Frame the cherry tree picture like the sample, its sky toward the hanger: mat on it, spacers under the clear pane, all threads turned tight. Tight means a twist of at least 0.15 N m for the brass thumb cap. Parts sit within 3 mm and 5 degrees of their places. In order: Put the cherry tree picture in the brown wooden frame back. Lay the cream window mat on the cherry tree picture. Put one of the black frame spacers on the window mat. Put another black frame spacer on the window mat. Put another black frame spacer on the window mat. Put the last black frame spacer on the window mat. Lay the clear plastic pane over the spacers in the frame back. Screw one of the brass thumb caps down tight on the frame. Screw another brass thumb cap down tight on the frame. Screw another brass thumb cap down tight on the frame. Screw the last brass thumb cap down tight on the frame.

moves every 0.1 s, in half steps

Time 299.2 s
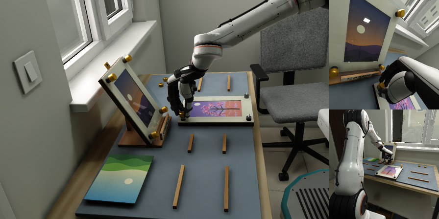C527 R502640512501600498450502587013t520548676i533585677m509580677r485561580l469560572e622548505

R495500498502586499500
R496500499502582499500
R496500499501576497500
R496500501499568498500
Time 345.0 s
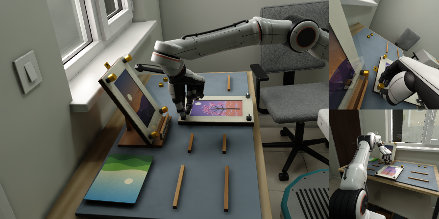C527 R503640513499600498543502590012t514548675i534583678m509581678r486561579l469560572e596574500

R503496501t500498500i499502500m500502500
R503496501500502500500t500498500i499502500m500502500
Rt501495500i500504500m500505500r500499501l500500501
Rt504494501i500506500m500510500r500499502l500500504
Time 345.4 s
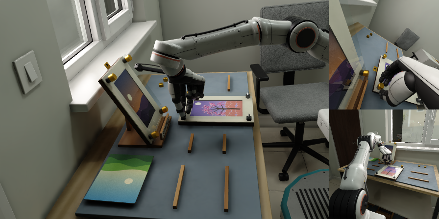C527 R503640513499600499543502590020t514544675i534587678m509585678r486560580l468560573e596575500

Rt505497501m500508500r500497508l501497507
Rt505499501m500504500r500498506l501497508
Rt504500501r500496506
Rr500498505
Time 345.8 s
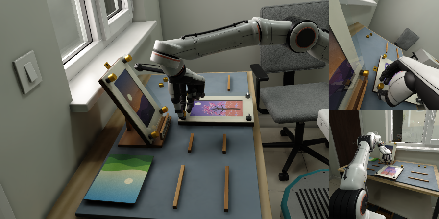C527 R503640513499600499543502590028t520542676i534591678m509591678r486556588l469556581e596575500

Rl501500502
R501496502t501499500i500501500m500501500r500500503l501500502
R501488502r500501502
R503476501t500498500i500502500m500502500r500501502l500499502
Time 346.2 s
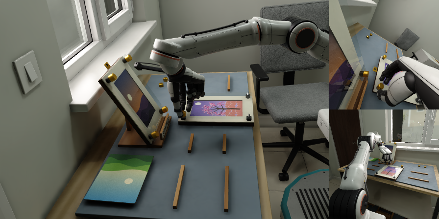C527 R502638513499600498543502590029t521541677i534592678m509592678r486556592l470556583e595575500

R503470503t500497500i500503500m500503500r500501502
R501472504500498500500t500498500i500502500m500502500
R499480515500492500500t500498500i500502500m500502500
R496484531500484500500l501500500
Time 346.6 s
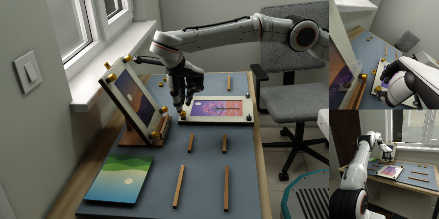C527 R502633515499600499539502592035t521538677i534595678m509594678r486557593l469555584e596574501

R491488558500468500500
R484494580500454500500
R482498593501446502500
R481498600501442502500
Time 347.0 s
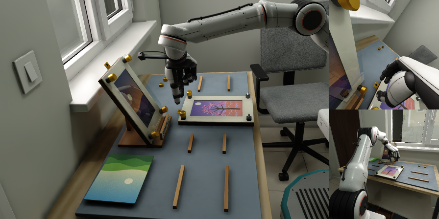C527 R498633533501600498505502600036t521538677i534595678m509595678r486557593l470556585e603564507

R481494600499442503500
R479494601499442504500
R481496600501442504500
R481496600501442504500
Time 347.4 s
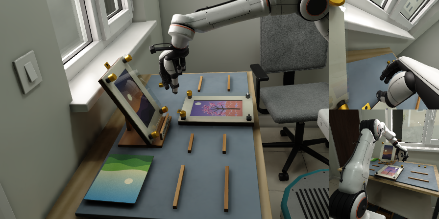C527 R494633554503600498462503592036t521538677i534595678m509595678r486557593l470556585e611556517

R479496601501442504500
R481496600500444506500
R482498598499446504500
R481496594499448504500
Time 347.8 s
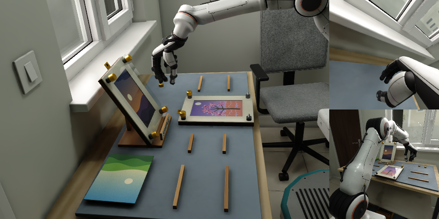C527 R489632575504600498427504568036t521538677i534595678m509595678r486557593l470556585e614555528

R480496588502450506500
R484496586502452506500
R485496582499454504500
R484496574499460504500
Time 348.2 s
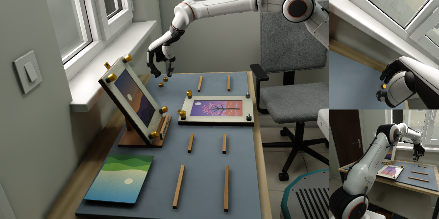C527 R485632593503600499408503538036t521538677i534595678m509595678r486557593l470556585e610562540

R488498566499464504500
R488498562499464503500
R488502555499468503500
R491508541499476503500
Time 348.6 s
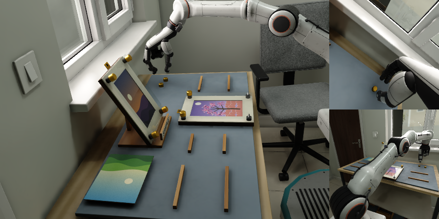C527 R482632606502600500401502514036t521538677i534595678m509595678r486557593l470556585e604577552

R496512525501486502500
R499514509
R502508499
R501502497500500500500
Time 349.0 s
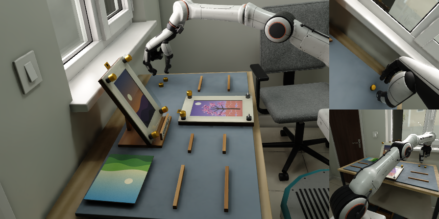C527 R482635608502600500401502510036t521538677i534595678m509595678r486557593l470556585e602583556

hold
hold
hold
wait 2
R503496497
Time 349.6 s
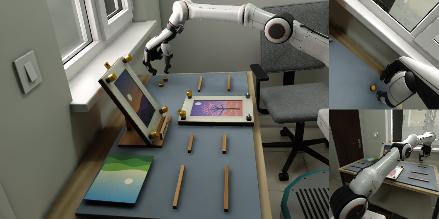C527 R482635608502600500401502510036t521538677i534595678m509595678r486557593l470556585e601584556

hold
R501496497
hold
hold
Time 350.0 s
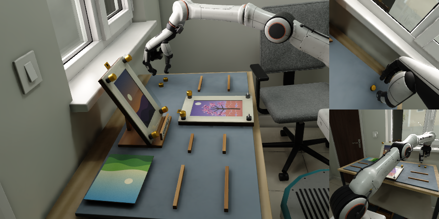C527 R481635608502600500401502510036t521538677i534595678m509595678r486557593l470556585e601584556

R501516491
R499536485
R498544482
R498538488
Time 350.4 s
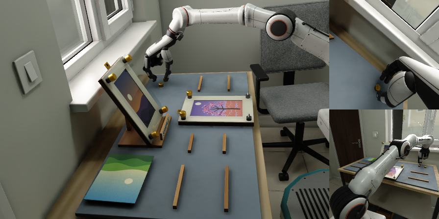C527 R481643605502600500401502510036t521538677i534595678m509595678r486557593l470556585e602581554

R500530494
R503526497
R501520497
R501514497
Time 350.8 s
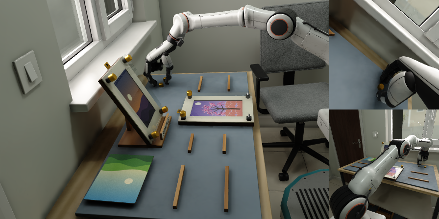C527 R481648605502600500401502510036t521538677i534595678m509595678r486557593l470556585e602580553

hold
R502500499
hold
Rt500505500i500496500m500495500
hold
